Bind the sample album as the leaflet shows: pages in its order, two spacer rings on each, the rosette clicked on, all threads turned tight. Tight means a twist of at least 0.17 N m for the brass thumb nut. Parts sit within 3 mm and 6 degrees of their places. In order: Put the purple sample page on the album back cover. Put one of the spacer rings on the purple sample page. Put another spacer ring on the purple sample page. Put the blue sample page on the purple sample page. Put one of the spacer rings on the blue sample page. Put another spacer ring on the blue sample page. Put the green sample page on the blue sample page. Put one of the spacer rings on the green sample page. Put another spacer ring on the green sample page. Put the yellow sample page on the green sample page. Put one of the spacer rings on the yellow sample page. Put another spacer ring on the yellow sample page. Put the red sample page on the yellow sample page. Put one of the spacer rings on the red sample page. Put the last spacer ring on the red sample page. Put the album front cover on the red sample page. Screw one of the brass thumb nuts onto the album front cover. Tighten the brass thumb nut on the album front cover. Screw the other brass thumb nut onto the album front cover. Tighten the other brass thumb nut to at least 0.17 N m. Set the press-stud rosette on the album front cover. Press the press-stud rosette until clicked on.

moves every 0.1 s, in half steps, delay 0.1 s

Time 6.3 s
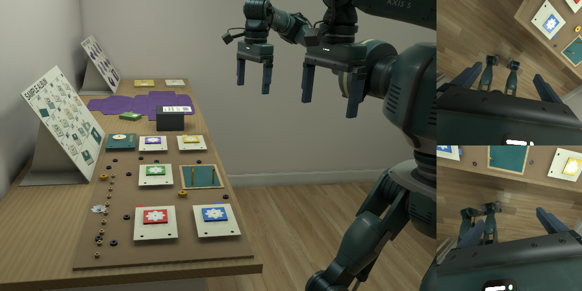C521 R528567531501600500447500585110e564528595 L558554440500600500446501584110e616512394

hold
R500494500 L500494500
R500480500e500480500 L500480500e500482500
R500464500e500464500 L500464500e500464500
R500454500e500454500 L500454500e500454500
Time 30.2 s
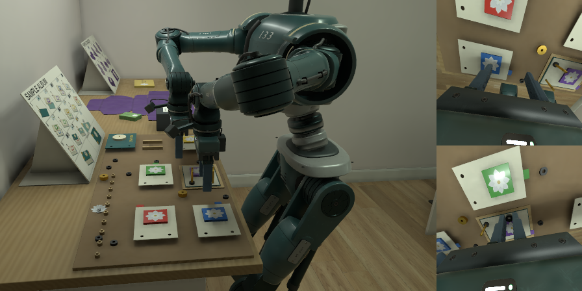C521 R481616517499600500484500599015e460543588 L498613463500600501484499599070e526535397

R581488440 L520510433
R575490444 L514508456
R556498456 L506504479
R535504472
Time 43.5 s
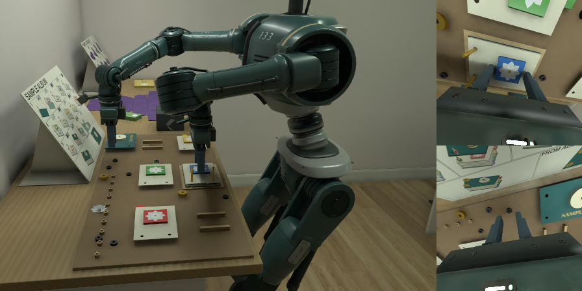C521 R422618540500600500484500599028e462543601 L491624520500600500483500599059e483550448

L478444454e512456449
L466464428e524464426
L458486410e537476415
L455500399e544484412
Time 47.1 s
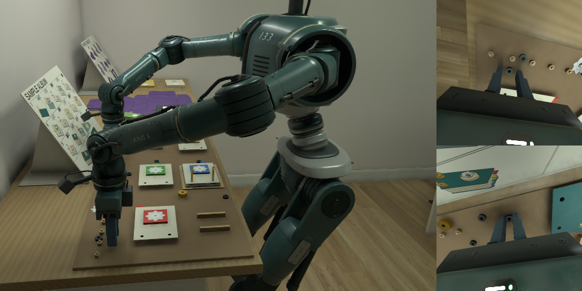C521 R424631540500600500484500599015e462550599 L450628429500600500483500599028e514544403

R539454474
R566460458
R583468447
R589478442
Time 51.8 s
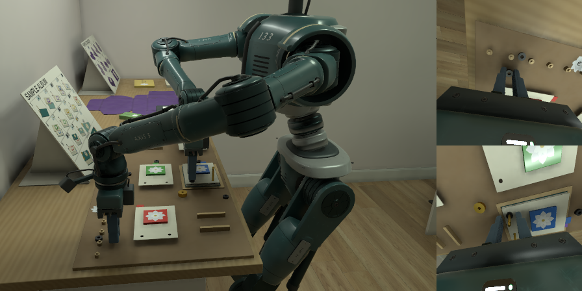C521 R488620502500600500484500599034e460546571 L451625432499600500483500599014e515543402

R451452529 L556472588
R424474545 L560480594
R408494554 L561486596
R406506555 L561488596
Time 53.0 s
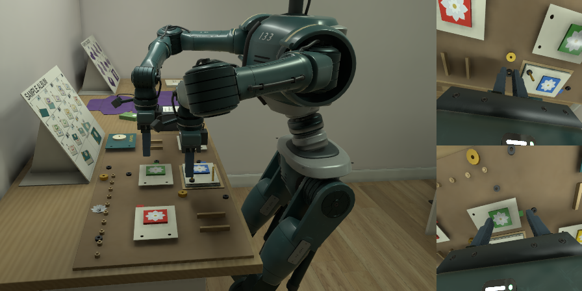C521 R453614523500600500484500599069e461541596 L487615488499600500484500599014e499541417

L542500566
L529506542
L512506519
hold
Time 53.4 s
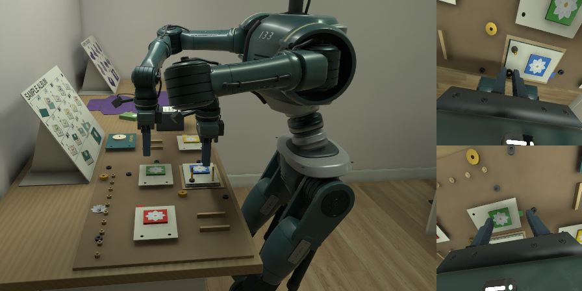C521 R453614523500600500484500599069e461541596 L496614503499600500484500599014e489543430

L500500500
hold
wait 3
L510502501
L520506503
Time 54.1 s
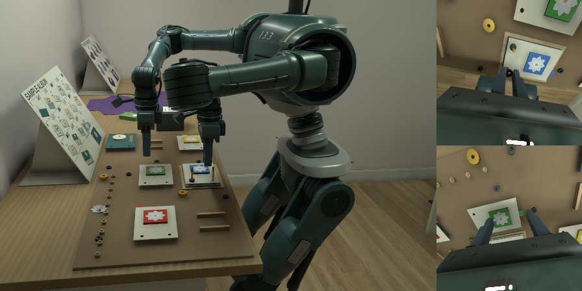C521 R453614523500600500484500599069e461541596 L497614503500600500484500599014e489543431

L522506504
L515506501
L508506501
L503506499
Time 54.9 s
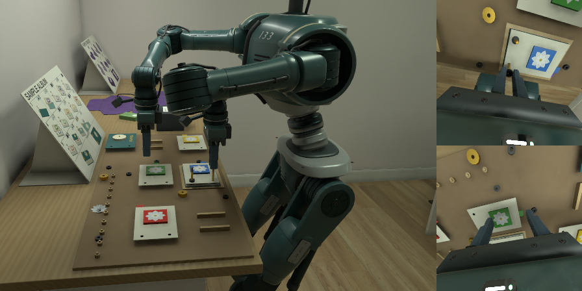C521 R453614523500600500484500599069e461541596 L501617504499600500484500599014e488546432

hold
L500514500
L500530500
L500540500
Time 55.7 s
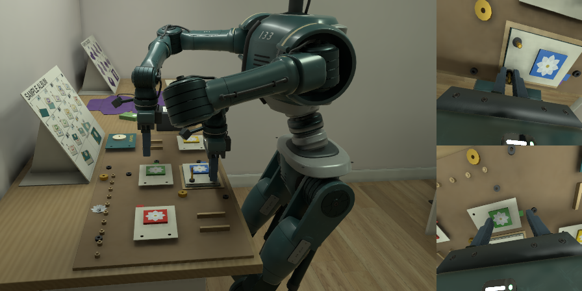C521 R453614523500600500484500599069e461541596 L501626504500600500484500599014e489552433

hold
hold
hold
hold
L500476500e496480499
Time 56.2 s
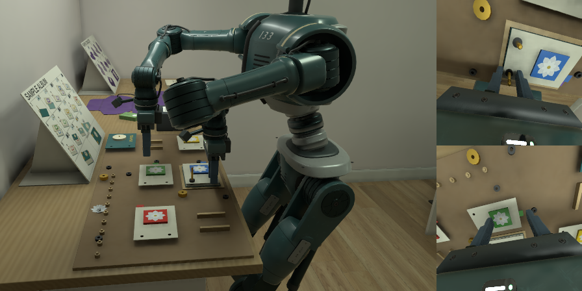C521 R453614523500600500484500599069e461541596 L501627504500600500484500599028e489552433

L501454498e495464496
L500440494
R501502498 L500442481
R508512490 L500460451
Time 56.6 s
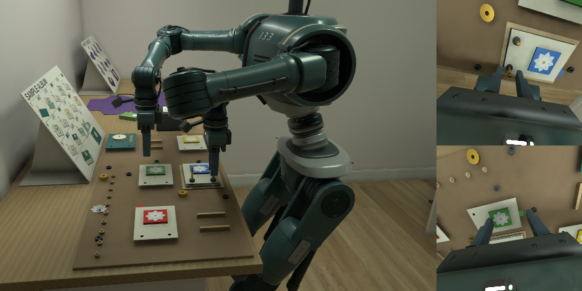C521 R453614523500600500484500599069e461541596 L501617503499600500484500599028e489544430

R519524481 L500482423
R527538473 L500500404
R530544470 L500510400
R523538478 L499516402e592488414
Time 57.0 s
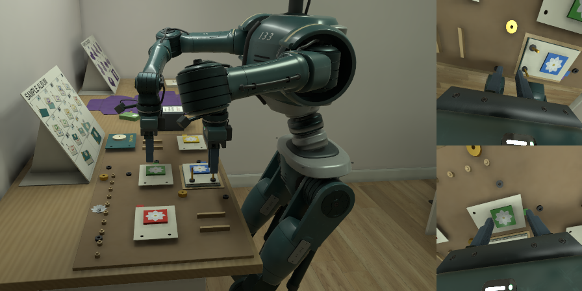C521 R457620518500600500484500599069e460545591 L501614486500600500484500599028e504541411

R515526486e499510480 L499518408e593490431
R506514494 L500512430
L501508456
L499504478
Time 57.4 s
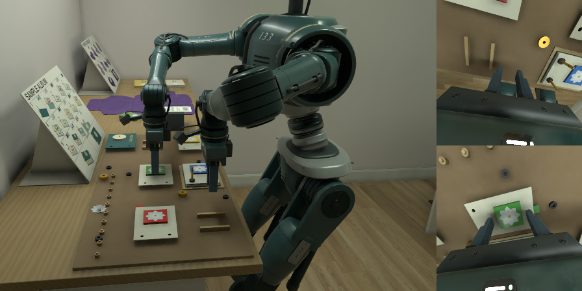C521 R460625516500600500484500599069e460547588 L501617469500600500484500599028e520540399

R499500502
L501500498
hold
hold
hold
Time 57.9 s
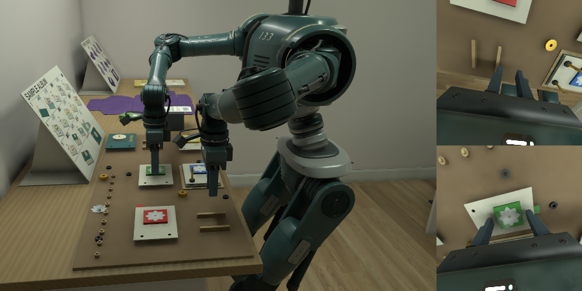C521 R460625516500600500484500599069e460547588 L501618467500600500484500599028e521540399

R500506500500498500500
R502512501500496500500
R502512501
R500508500500498500482
hold
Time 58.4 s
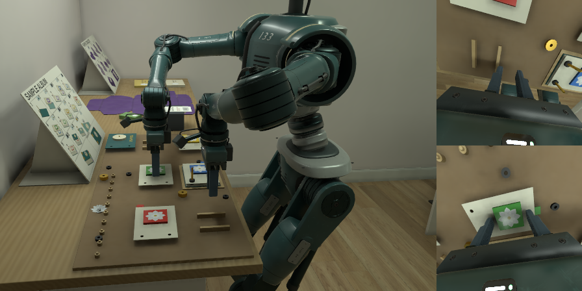C521 R460627516500600500482500598069e460548588 L501618468500600500484500599028e521540399

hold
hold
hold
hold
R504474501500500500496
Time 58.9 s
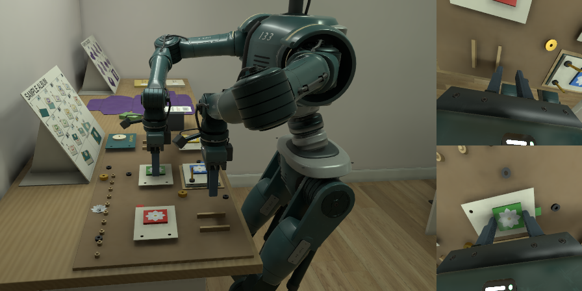C521 R460627516500600500482500598055e460548588 L501618468500600500484500599028e521540399

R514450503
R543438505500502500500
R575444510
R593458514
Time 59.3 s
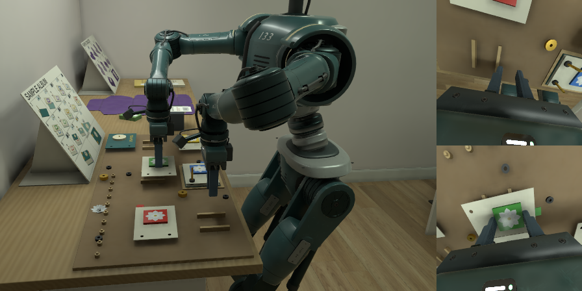C521 R464619517500600500482500598056e460544590 L501618468500600500484500599028e521540399

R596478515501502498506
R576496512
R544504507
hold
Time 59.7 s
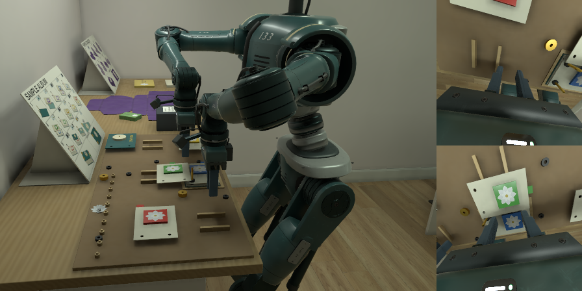C521 R483613520500600500483500599052e460541590 L501618468500600500484500599028e521540399

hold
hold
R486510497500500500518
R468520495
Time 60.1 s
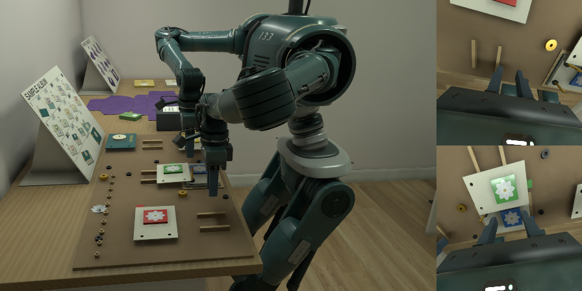C521 R484614520500600500483500599052e460542590 L501618468500600500484500599028e521540399

R453532494500502500500
R447538494
R458534493500502500500
R476526496
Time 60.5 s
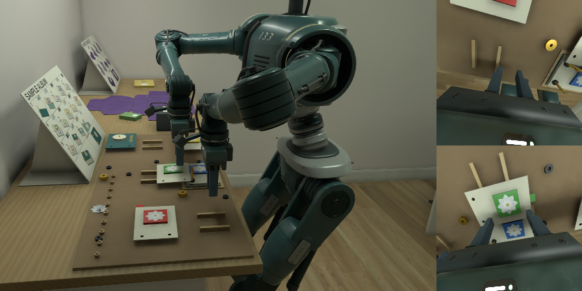C521 R476620519500600500484500599070e460545590 L501618468500600500484500599028e521540399

R490514499
hold
hold
hold
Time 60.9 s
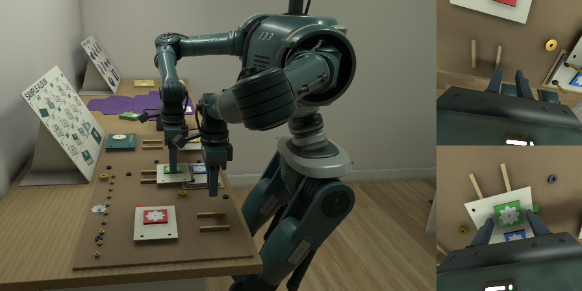C521 R473623518500600500485500599070e460547590 L501618468500600500484500599028e521540399

hold
R500508500495500496500
R498516499493498491500
R497518501494498492500 L499500502
R500512500497498497482
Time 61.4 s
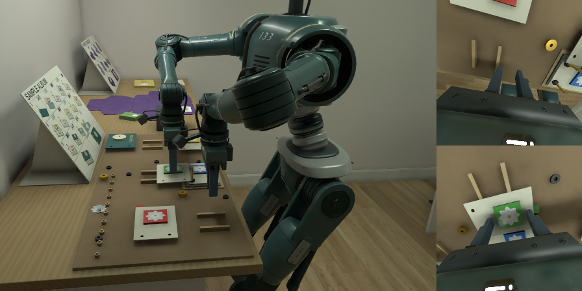C521 R473625518503600497484503599070e461548592 L501618468500600500484500599028e521540399

hold
hold
hold
hold
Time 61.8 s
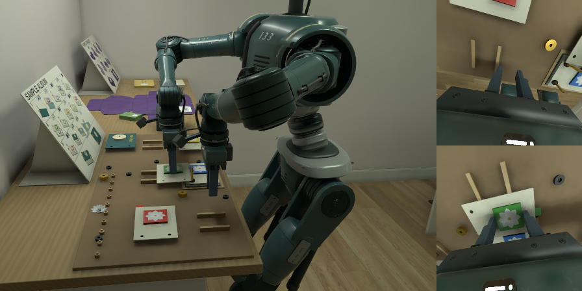C521 R473626518505600496484505599055e461549592 L501618468500600500484500599028e521540399

hold
R500500500500500500496
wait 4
R494474498
R491446497501500503500
R498434499503500503500
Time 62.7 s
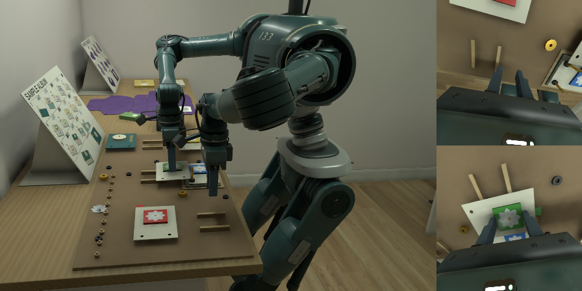C521 R471621518504600496484505599055e461546593 L501618468500600500484500599028e521540399

R512438502503500503500
R540462506505500504500
R567488509505500504500
R565504508503500503500
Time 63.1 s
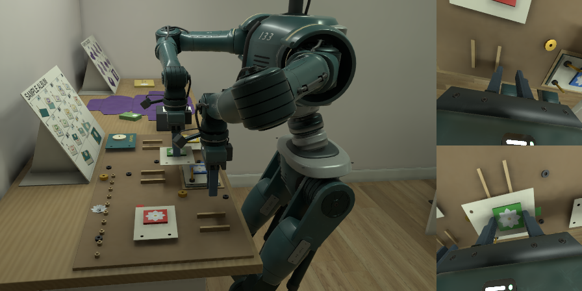C521 R479613519501600499484501599055e460542591 L501618468500600500484500599028e521540399

R549508507501500503500
R526506505
hold
hold
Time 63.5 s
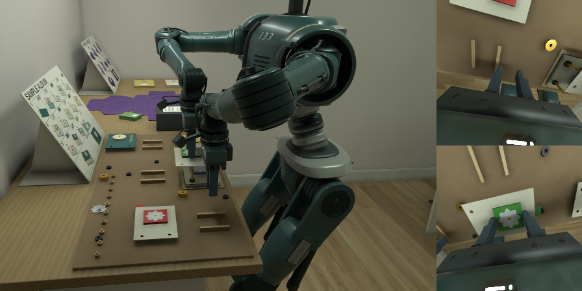C521 R486614520500600500484500599055e460542590 L501618468500600500484500599028e521540399

R500500500
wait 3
R513504500
R525506502500498500500
R528506504
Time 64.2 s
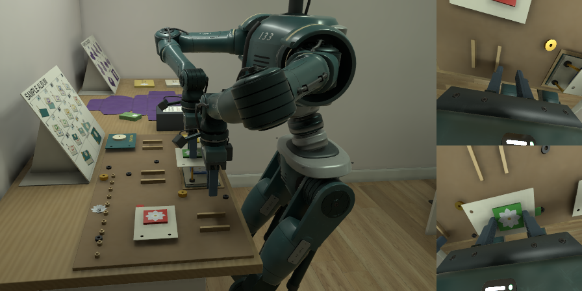C521 R488614521500600500483500599055e460543589 L501618468500600500484500599028e521540399

R524504504e500496489
R518504502e500496489
R512504502e501500492
R506506502e501506496
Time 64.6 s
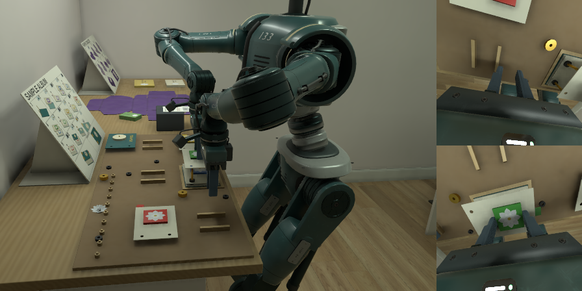C521 R492615521500600500483500599055e460543588 L501618468500600500484500599028e521540399

R502506501500498500500
R500508500
R500508500
hold
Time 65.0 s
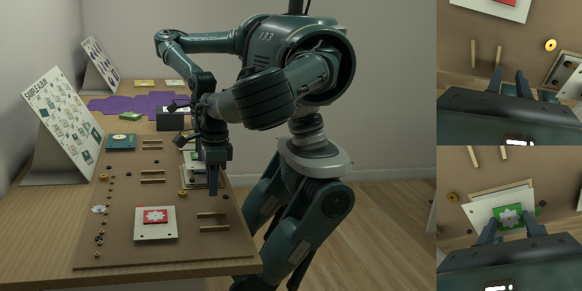C521 R493616521499600499482501598055e460544588 L501618468500600500484500599028e521540399

R500506500503500499500
hold
hold
R497508503
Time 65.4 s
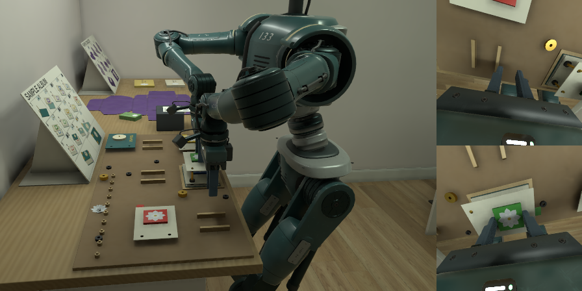C521 R493617521500600500482500598055e460544587 L501618468500600500484500599028e521540399

R495516502
R500514500
R506506496
R503504499
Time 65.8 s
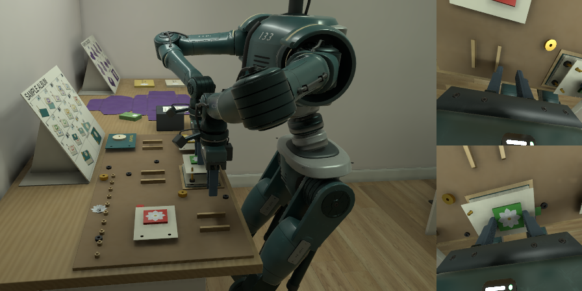C521 R492620522500600500482500598055e460545588 L501618468500600500484500599028e521540399

R497502503
R497504503
R500504500
hold
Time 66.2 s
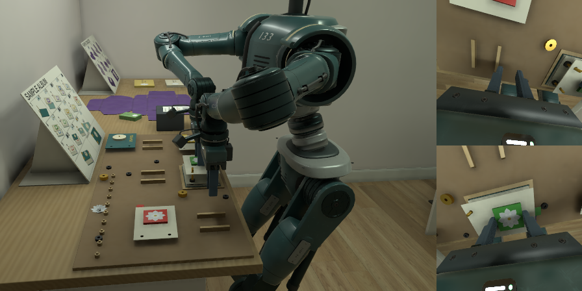C521 R492620522500600500482500598055e460546587 L501618468500600500484500599028e521540399

R501500498
hold
hold
R500514500
R500526500
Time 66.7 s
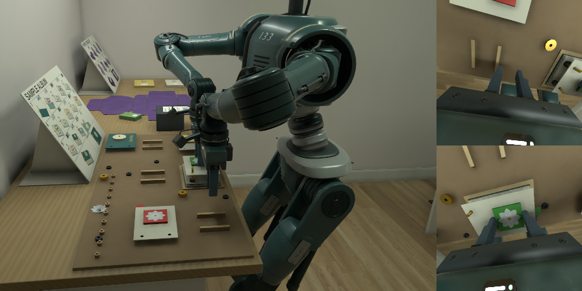C521 R492620521500600500482500598055e460546587 L501618468500600500484500599028e521540399

R500526500
R500516500500500500513
R500508500
hold
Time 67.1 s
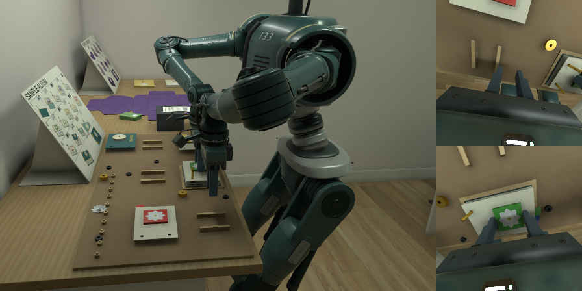C521 R492625521500600500482500598060e460549587 L501618468500600500484500599028e521540399

hold
hold
hold
R494482500500500500460
R482466502
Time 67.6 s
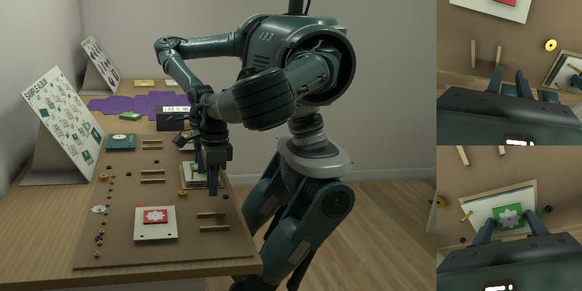C521 R492625521500600500482500598068e460549587 L501618468500600500484500599028e521540399

R449466505
R419476507
R400488507500502500500
R393500508
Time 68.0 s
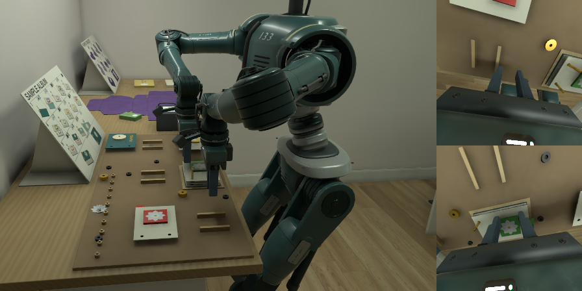C521 R480619522500600500482500598034e460544592 L501618468500600500484500599028e521540399

R391504508
R389506507 L503502503
R391506508 L513508524
R390508510 L524518547
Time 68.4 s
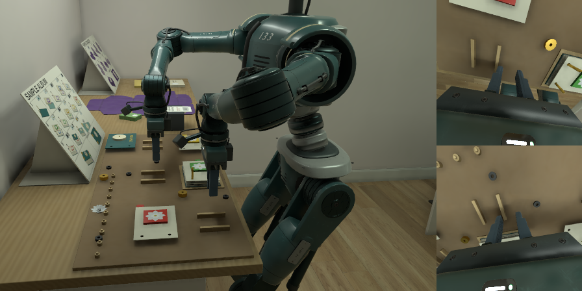C521 R454620524501600500483500599028e461544596 L502618470500600500484500599028e519540400

R392508510 L535530568
R393510508 L539540576
R397516508 L533540561
R409526506499502502500 L519534536
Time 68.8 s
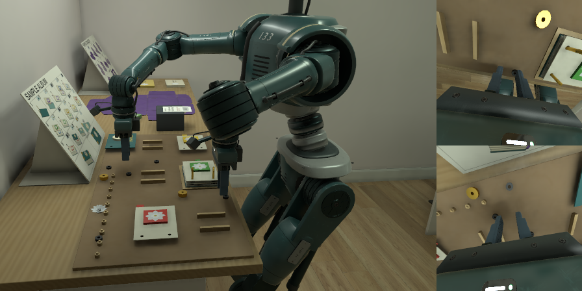C521 R433622525501600500483500599028e461545593 L509625482500600500484500599028e507548409

R439532504 L507520515
R470532502
R489522500
hold
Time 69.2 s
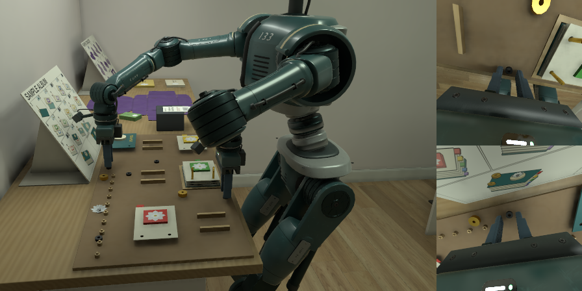C521 R422629526500600500484500599028e461550587 L510628486500600500484500599028e503553414

R500500500
hold
hold
hold
L501506498
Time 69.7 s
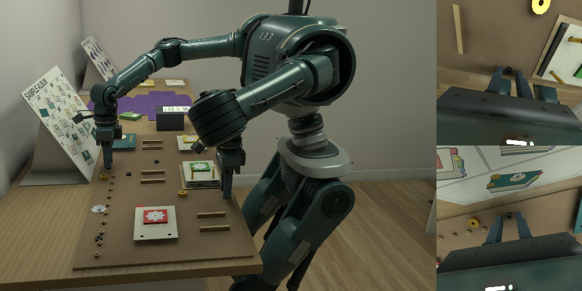C521 R422629526500600500484500599028e461550587 L510628486500600500484500599028e503553414

L501512498e499502502
L500512500e497500501
L499508502500500500483
L500504500
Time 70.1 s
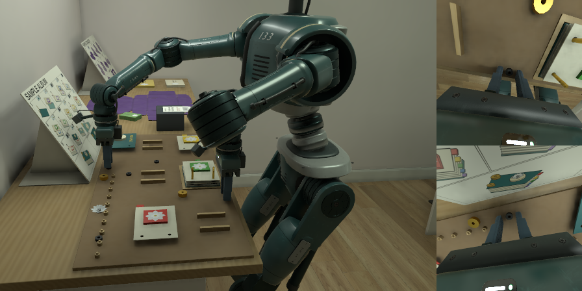C521 R422628526500600500484500599028e461550587 L510630485500600500484500599028e503553414

hold
hold
hold
hold
L497480501500500500496
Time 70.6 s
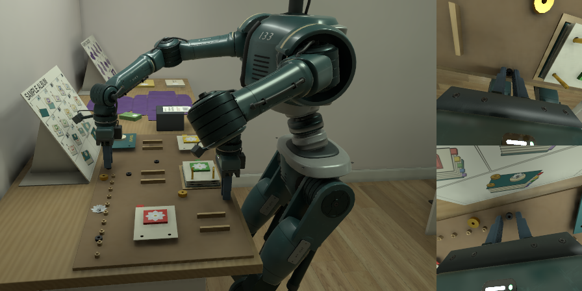C521 R422629526500600500484500599028e461550587 L510631485500600500484500599015e503554414

L490460505
L466448518
L444446533
L428452542
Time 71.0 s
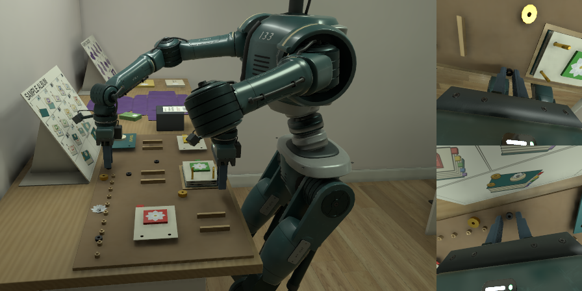C521 R422629526500600500484500599028e461550587 L504621489500600500484500599015e499547416

L422462544
L421470544e465474545
L426478541
L444492531
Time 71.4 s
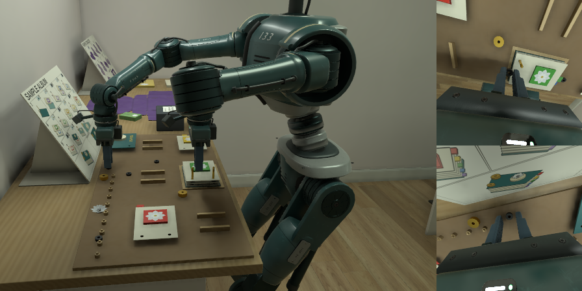C521 R422629526500600500484500599028e461550587 L489614497500600500484501599015e494543423

L465502519
L485506507
L495504502
hold
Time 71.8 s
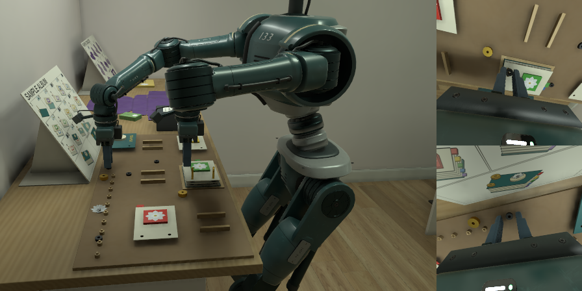C521 R422629526500600500484500599028e461550587 L483614501500600500484500599015e490543428

hold
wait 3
L512502502
L522504504
L522506504
